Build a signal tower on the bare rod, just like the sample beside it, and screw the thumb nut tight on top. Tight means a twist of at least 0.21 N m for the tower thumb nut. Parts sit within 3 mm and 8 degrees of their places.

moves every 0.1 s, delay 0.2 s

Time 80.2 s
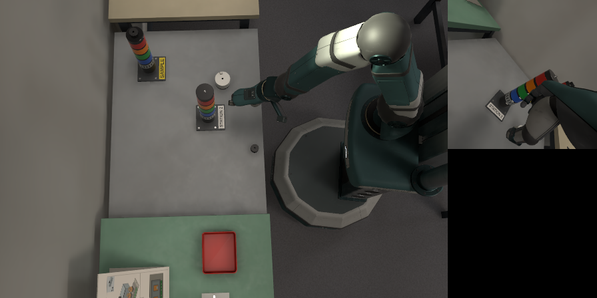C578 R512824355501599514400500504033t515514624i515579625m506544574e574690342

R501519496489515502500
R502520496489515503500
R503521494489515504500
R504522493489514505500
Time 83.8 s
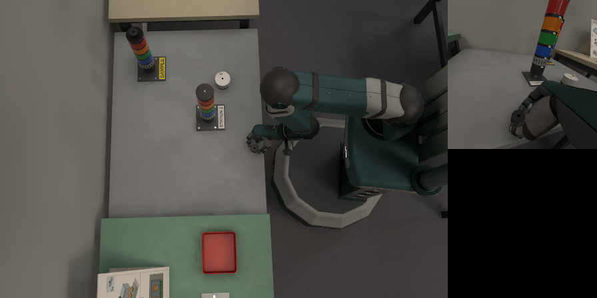C578 R524869329472587460419500558016t515525625i515567626m506544574e531743337

Rt501511497i502489496m500500497
Rt501512497
Rt501513497i501489497m500500497
Rm500500497
Rm500500497
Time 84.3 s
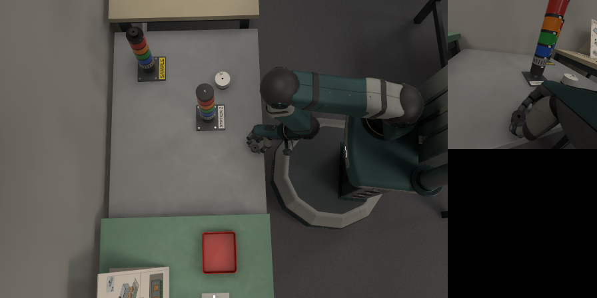C578 R524869329472587460419500558014t515525624i516565625m506544572e531743337

R499498500m500500497
R497486501
R494471501m500500497
R485460503500501500500
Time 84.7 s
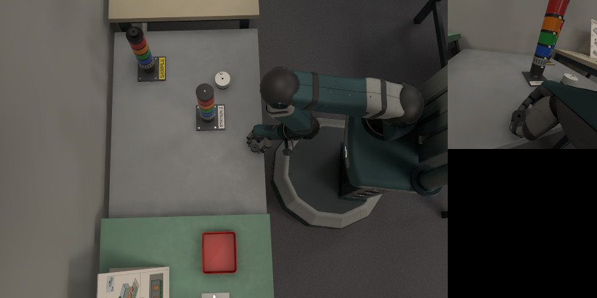C578 R524869329472587460419500558014t515526624i515565625m506544569e531742337

R475454504m500500497
R471452504
R472451503
R473449502m500501498
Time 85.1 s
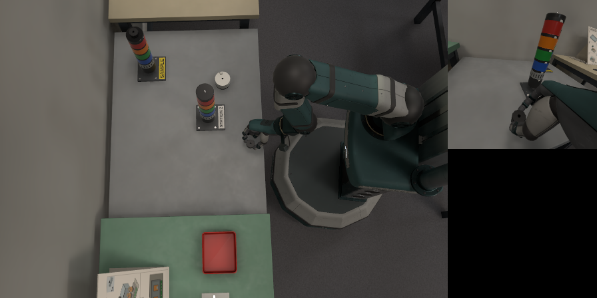C578 R518854330471587461419500559014t515526624i515565625m506544565e539723338

R475448502
R478447503500501500500
R480446504
R482446507500501500500
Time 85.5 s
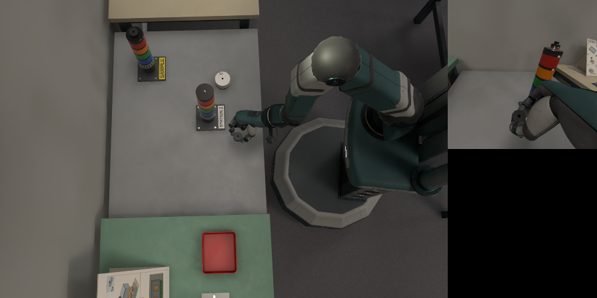C578 R507833331471587461419500559014t515526624i515565625m506545563e557701337

R483447510500502500500
R483448517500504500500
R482451523500505500500
R480458529500506500500
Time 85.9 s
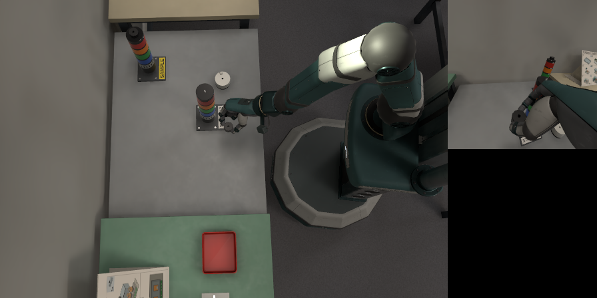C578 R499810334470587461421500561014t515526624i515565625m506545562e578687336

R477465535500507500500
R474480540500508500500
R474495541500508500500i502488497
R480510532500506500500t501513497
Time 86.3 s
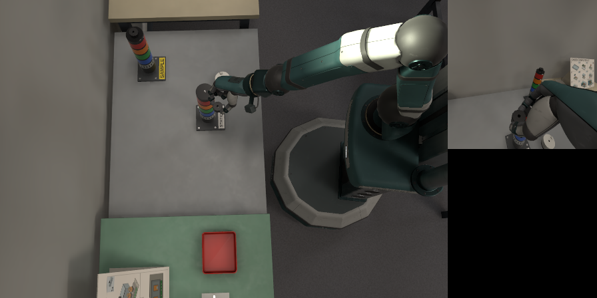C578 R490792345467587464426500568014t515526624i515565625m506545562e590683337

R489517520
R496513509
hold
hold
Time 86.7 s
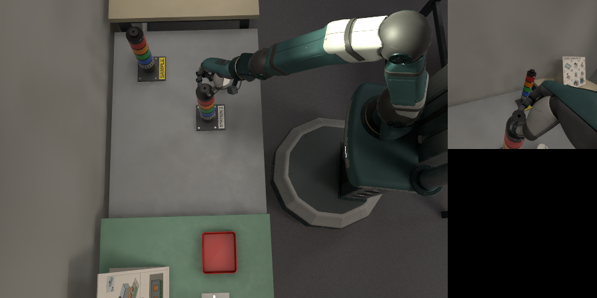C578 R482794358465587467432501573014t515526624i516565625m506545562e582686341

hold
R500501501500500500500
hold
R500502501
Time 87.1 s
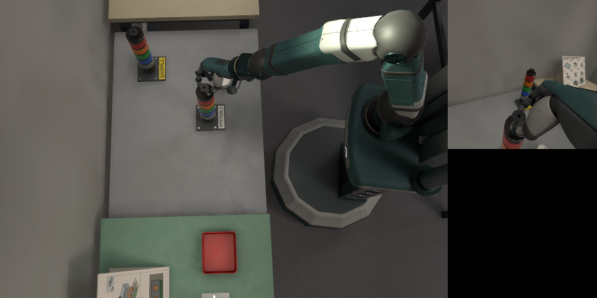C578 R482795359464587467432500573014t515526624i516565625m506545562e581687342

R501506501
R501509501
R500509500
R500507500
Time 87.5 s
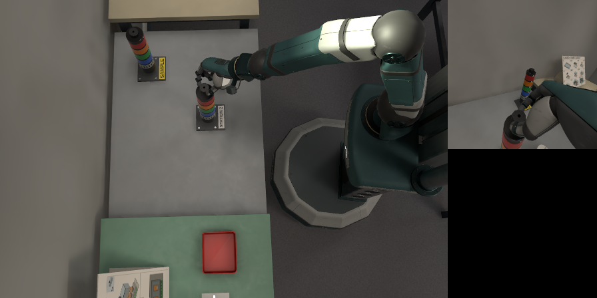C578 R482796359464587467432500574014t515526624i516565625m506545562e580687342

R500506500
hold
R500502501
hold
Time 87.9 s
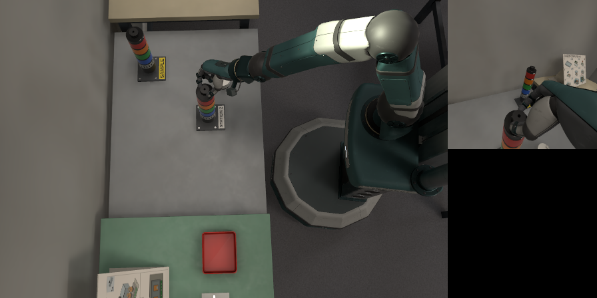C578 R482800359464587467432500574014t515526624i516565625m506545562e578688343

hold
Rt500510498i501491498
Rt500503499i500497499
Rt500499500i500501500
Rt500497500i500503500
Rt500495500i500505500
R500500500t499490500i500512500m500499505
Rt499492500i499509500m500498507
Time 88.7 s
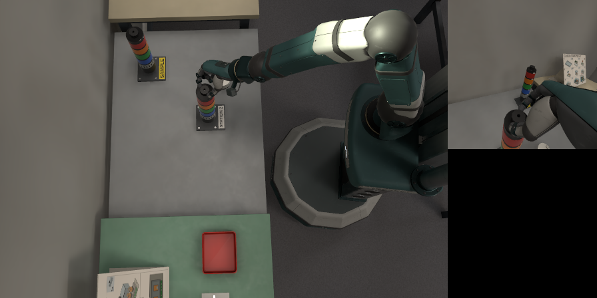C578 R482800359464588467432500574018t516523624i516567625m506545562e577688343

Rt500496500m500499508
Ri500501500m500500506
Rt500501500m500500505
hold
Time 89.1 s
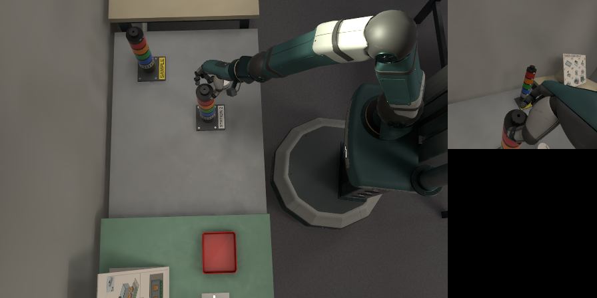C578 R482800359464588467432500574030t515516624i515577625m506543570e577688343

hold
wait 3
R499500500503497497500
R498500499505493495500
R498500499508490493500
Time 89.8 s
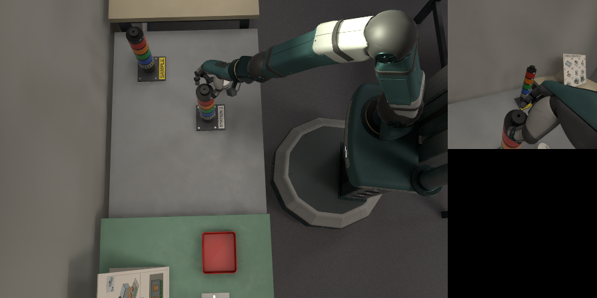C578 R482800359464587467432500574029t515516624i515577625m506543574e577688343

R498499499509488492500
R498499499510487492500
R498499498510486493500
R498500498510486493500
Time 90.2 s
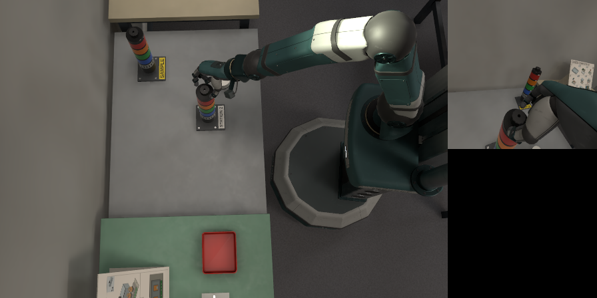C578 R482800359477593472423500564029t515517624i515577625m506543574e577688343

R498500498510486494500
R498500498510486495500
R499500498510486496500
R499500498510485496500
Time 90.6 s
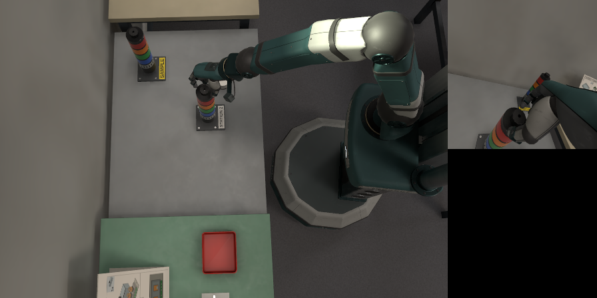C578 R481800359491598483412500547029t515517624i515577625m506543574e576689342

R499500498509486497500
R499500499507490498500
R500500499504494499500
R500500499502497499500
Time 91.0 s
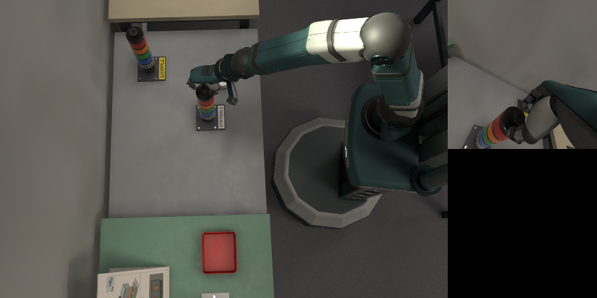C578 R481800359498600496404500527029t515517624i515577625m506543574e575689342

hold
hold
R510499498
R520499497
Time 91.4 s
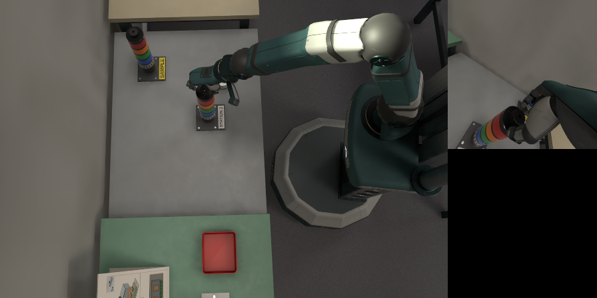C578 R481800358500600500402500522029t515517624i515577625m506543574e575689342

R521499501500501500500
R516500507500502500500
R515501508i500491500
R517500505500502499500i500488500
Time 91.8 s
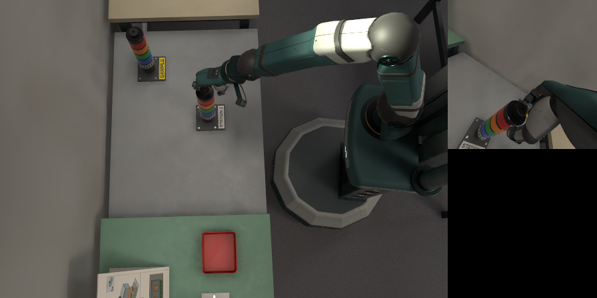C578 R486800358499600500402499522033t515517624i515585626m506543574e579687341

R515500498i501486499
R510500492500499500500i502486499
R504500488500497500500i502490499
R498500485500496500500i502494500
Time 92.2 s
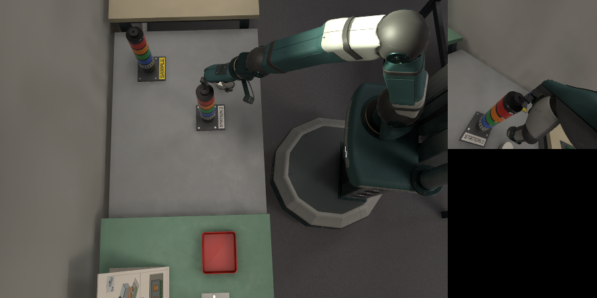C578 R492800360500600500403500525030t515517624i514580625m506543574e582686341

R492501485500496500500i502499500
R487501487500497500500i501503501
R485501491500498499500i500507501
R484501496i500511502
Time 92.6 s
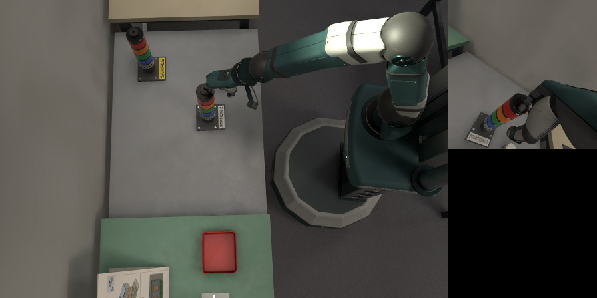C578 R493800356499600500402499521023t515517624i516567624m506543574e583686340

R486501502500500500500i499514502
R489501508500501500500i498516502
R496501513500503500500i498514501
R502501517500504500500i498513501
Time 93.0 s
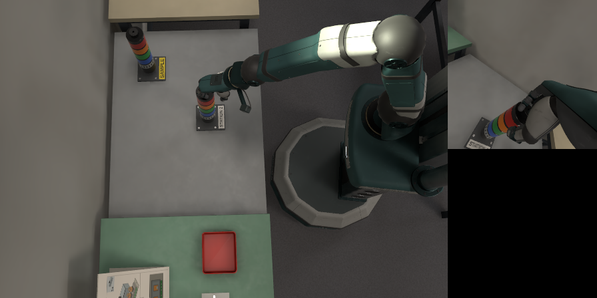C578 R487800353500600500402500518024t515517624i517569625m506543574e579687340

R509501519500504500500i497506500
R513501515500504500500i497499500
R515500508i497494499
R515500503i498490500
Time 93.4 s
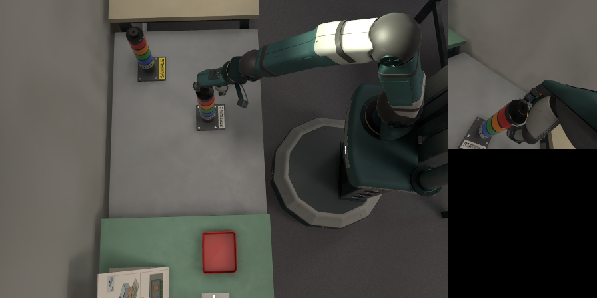C578 R487800358500600500402500522034t515517624i516588626m506543574e579687341

R512500498i500488500
R508500492500499500500i502487500
R502500487500497499500i502488499
R496501483500496499500i503490499
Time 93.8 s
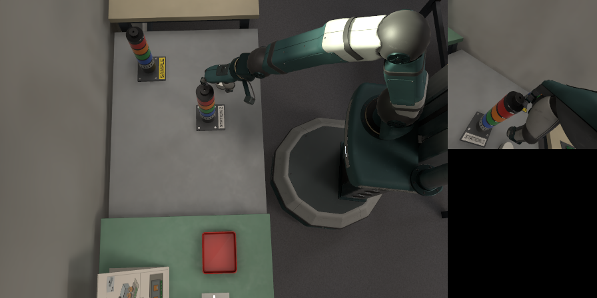C578 R492800360499600500403499525033t515517624i512585625m506543574e583686341

R490501483500496500500i502496500
R485501486500496500500i501502501
R484501493i500506502
R484501499i500510502
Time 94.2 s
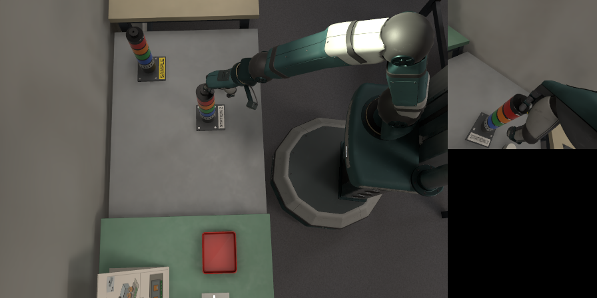C578 R492800355499600500402499521024t515517624i515568624m506543574e583686340

R487501505500501500500i499514502
R491501510i498517502
R498501515500503500500i497518501
R504501520500504500500i496518501
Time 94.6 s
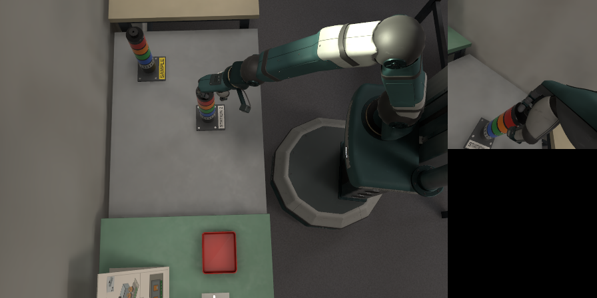C578 R487800353500600500402500519023t515517624i518566624m506543574e579687340

R510502521500505500500i496510500
R514501514500504500500i497500500
R515500506i498495500
R513500500i499492500
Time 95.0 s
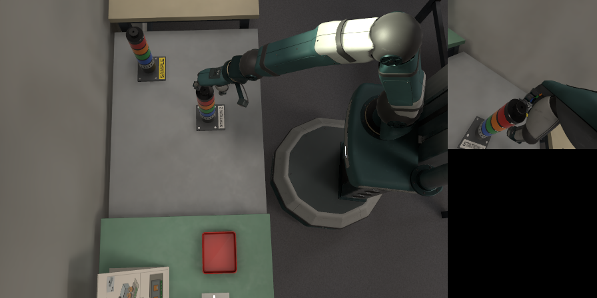C578 R488800359499600500403499523034t515517624i515589625m506543574e580687341

R510500495500499499500i500489500
R506500490500498499500i502487500
R500500486500497500500i503487500
R494500481500496500500i503487500
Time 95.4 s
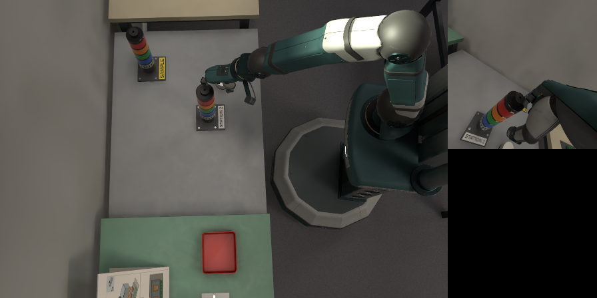C578 R493800360499600500403499524034t515517624i512588625m506543574e583686341

R487501480500495500500
R483501485500496499500
R483502494i501506501
R485501501i500510502
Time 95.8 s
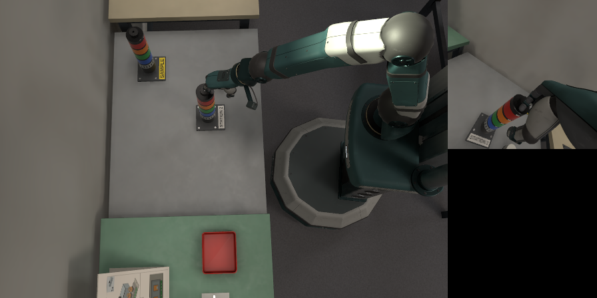C578 R492800355499600500402499521024t515517624i515567624m506543574e583686340

R489501507500501500500i499514502
R493501512500502500500i498517502
R500501517500503500500i498518501
R505501521500504501500i496520501
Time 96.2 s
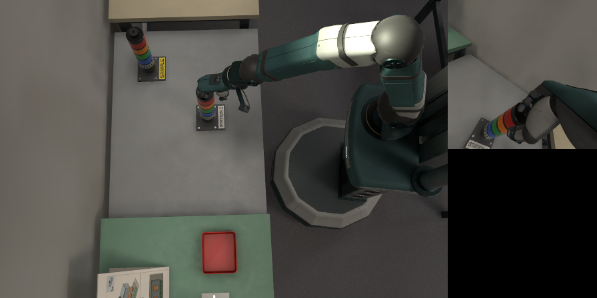C578 R487800353500600500402500519023t515517624i518566624m506543574e579687340

R510501523500505501500i494522501
R512501525i491521500
R513501523500504500500i488519500
R512502521i486515499
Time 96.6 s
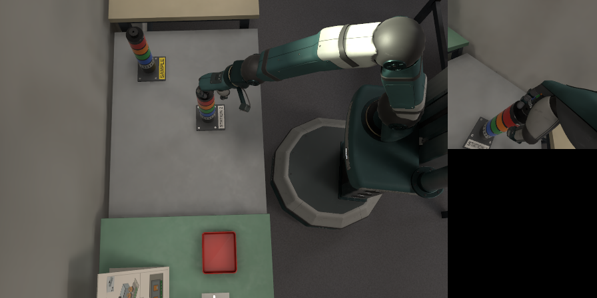C578 R489800354500600500402500521026t515517624i523572625m506543574e580687340

R509502517500503500500i484510498
R505502512500502499500i482505498
R499501508500501499500i482500498
R495501506500501500500i484496498
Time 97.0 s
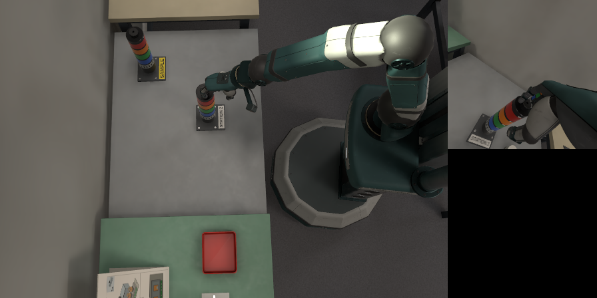C578 R493800354499600500402499521034t515517624i524587626m506543574e583685340

R491501506500501500500i488495498
R488501508500501500500i491495498
R487500510i493497499
R488500511i493501499
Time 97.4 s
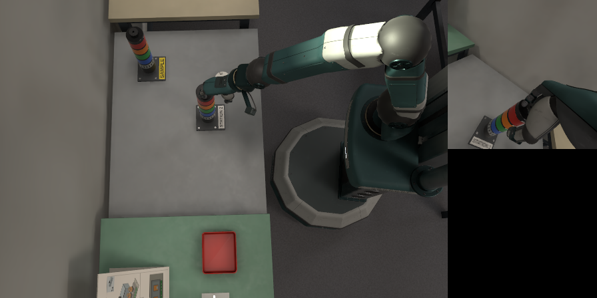C578 R490800351500600500402500518031t515517624i513582625m506543574e582686339

R492500515500503500500i493503500
R498500518500504500500
R505500520500505500500i494502499
R511500521500505500500
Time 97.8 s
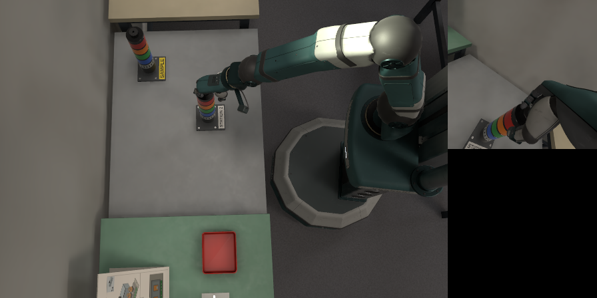C578 R486800353500600500402500518029t515517624i513577625m506543574e579687340

R515500517500504500500i496494499
R516500510500503500500i497490499
R515500502i498488500
R512500496500500500500i499487499
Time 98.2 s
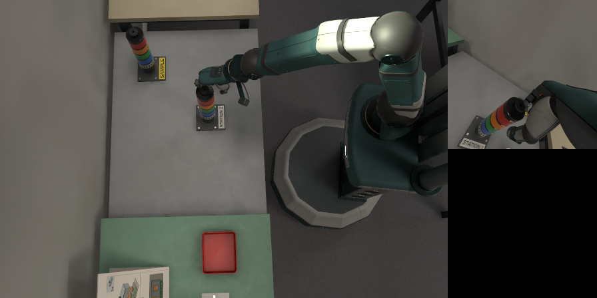C578 R488800359499600500403499523033t515517624i512587625m506543574e580687341

R507500491500498499500i499486499
R501500487500497499500i499491499
R494501485500496500500i499497500
R489501486500496500500
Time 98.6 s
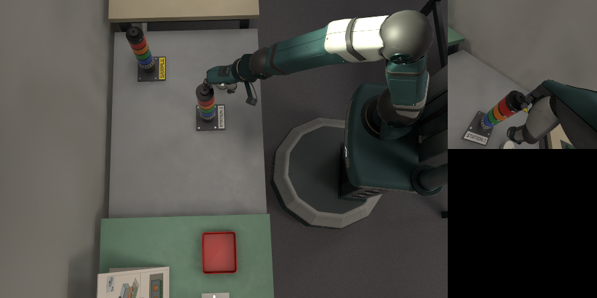C578 R494800359500600500403500524028t515517624i514575625m506543574e583685341

R486501490i498505501
R484501494500498500500i498509501
R485501500i498512501
R485501506500501500500i498517502
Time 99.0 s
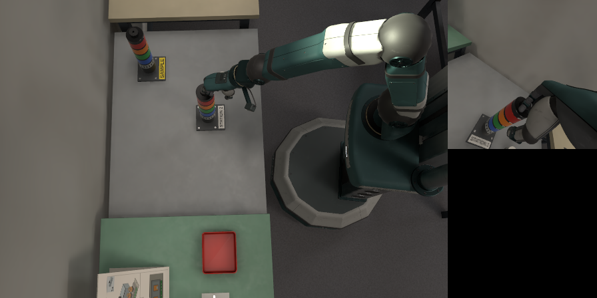C578 R491800354500600500402500519023t515517624i515566624m507543574e582686340

R481501513500502500500i497521502
R477501519500503500500i497528503
R480500518i495536504
R486499516i494547506
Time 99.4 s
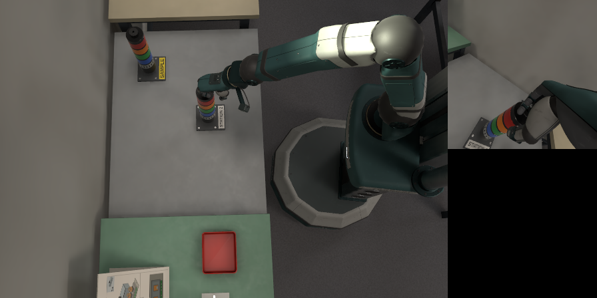C578 R487800354501600500402500519017t515517624i517555621m506543574e578688340

R488498515500502502500i493556505
R488498515i492562503
R489498515i491566502
R496498513
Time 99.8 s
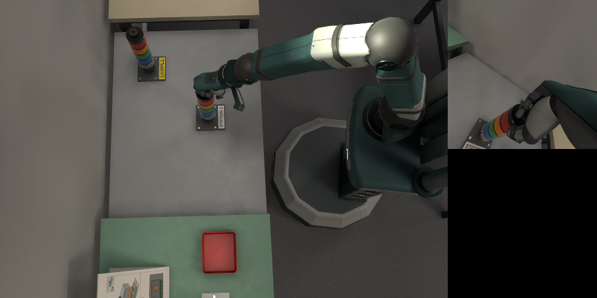C578 R485801355501600500402501520013t515517624i519547617m506543574e576689341

R505497510500501501500i490566501
R511494508
R512491508i490558496
R494487515500502502500i491550494
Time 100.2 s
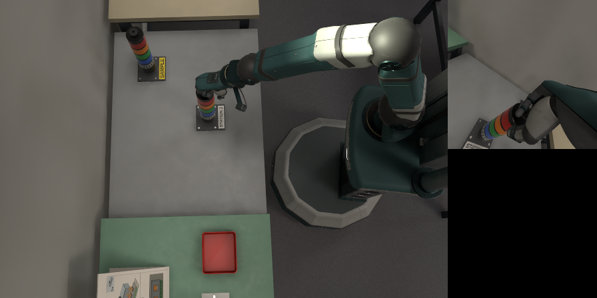C578 R487800354501600500402500520017t515517624i518554623m506543574e578687341

R471484523500504503500
R460485529
R460488533501505505500i489545494
R481508523i498493501
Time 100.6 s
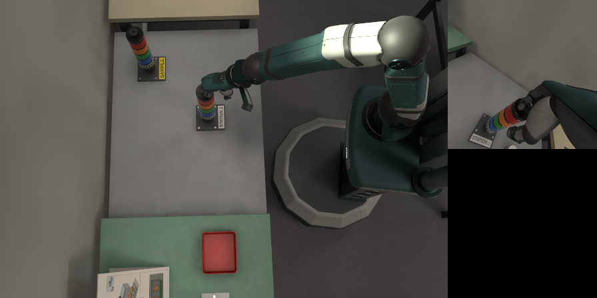C578 R490799353503600500402503520025t515517624i519569625m506543574e580687340

R494512506i504472505
R500510500i505471505
R500505502500500501500i504483501
R500505503
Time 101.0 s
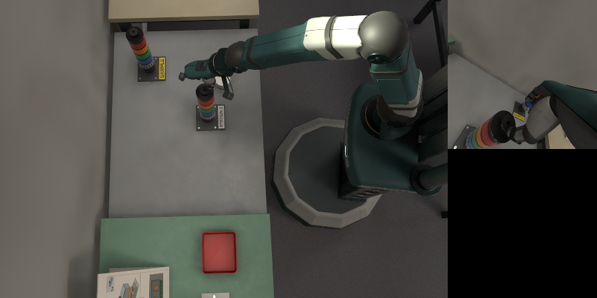C578 R478797362500600499403500524041t515517624i511602623m506543574e574690343

Ri500497500
R501505501
R513508494500499500500
R528512486500498499500
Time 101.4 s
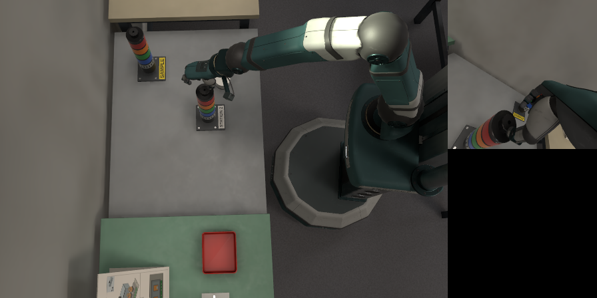C578 R478798362499600500403499524029t515516624i515578625m506543574e574690343

R529509489t501499501
R521502501501501500500t500499500
R516502507i501494500
R516501505500502499500i501489500
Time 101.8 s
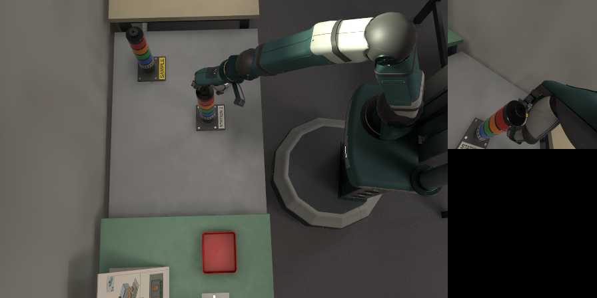C578 R486801358499600500403499522032t515517624i514583625m506543574e578688342

R515500499i501487500
R512501494500500499500i502486499
R506501489500498500500i503487499
R501501486500497500500i502492499
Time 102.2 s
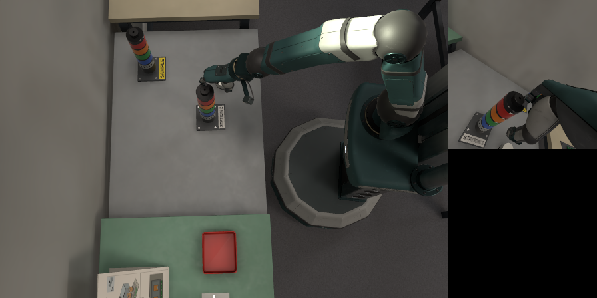C578 R492801360499600500403499525032t515516624i513583625m506543574e581686342

R494501485500496499500
R489501486500496499500i501502501
R485501489500497499500i500506501
R484501493i500511502
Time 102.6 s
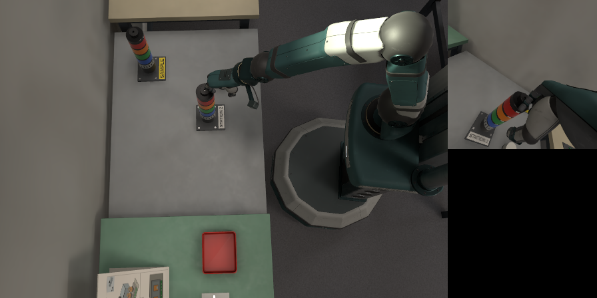C578 R493801356499600500402499522024t515516624i516567624m506543574e583686340

R484501499i499514502
R486501505i499518502
R483501513500502500500i498520502
R479501519500503500500i497520501
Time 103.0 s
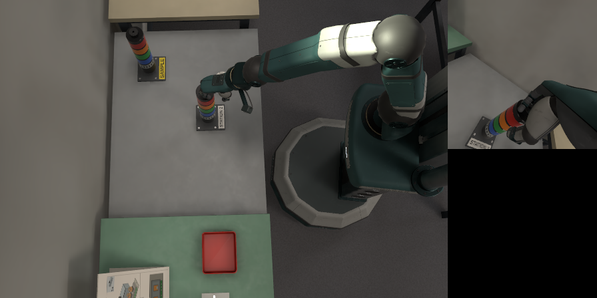C578 R488801353500600500402500519023t515516624i517564624m506543574e579687340

R483500519500503500500i495521501
R493501512i497514500
Ri499496500
Ri501490500
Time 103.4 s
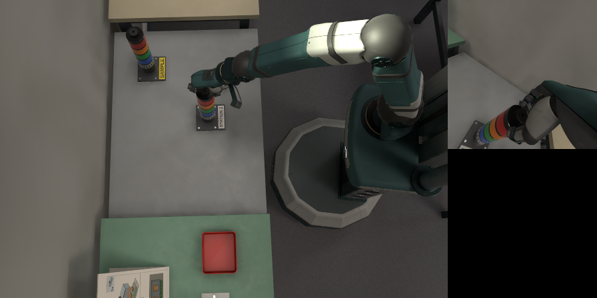C578 R482801358500600500402500521033t515516624i515584626m506543574e575689342

hold
Rt500501500i501495500
hold
hold
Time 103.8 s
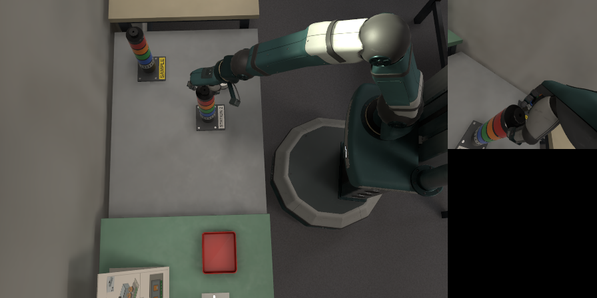C578 R482801359500600500402500521031t515516624i515579625m506543574e574689342

hold
R499500500504494500500
R499500498508488499500
R499499496513482499500
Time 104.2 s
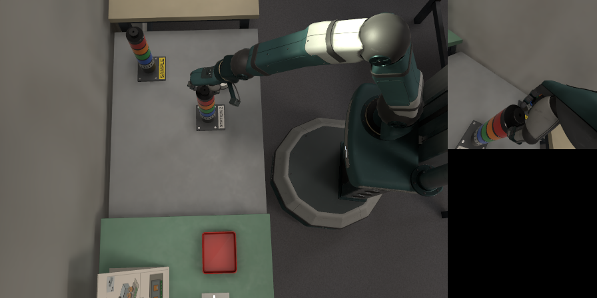C578 R482801359500600500402500521029t515516624i515578626m506543574e574689342

R500499496516478499500
R501499496517477500500
R501500496517478502500t500504500i500495500
R500500496514483503500
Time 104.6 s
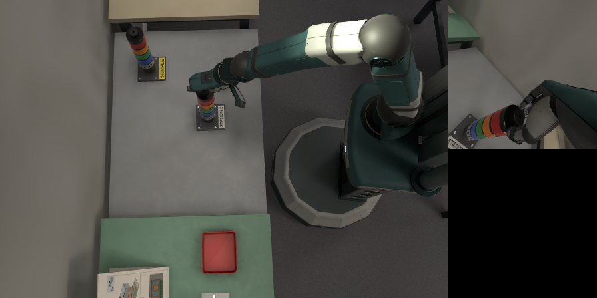C578 R481801358499599517400499497029t515516624i515578626m506543574e575689341

R500500497509489502500i500495500
R500500499504495501500t500504500i500495500
Ri500495500
Rt500504500i500494500
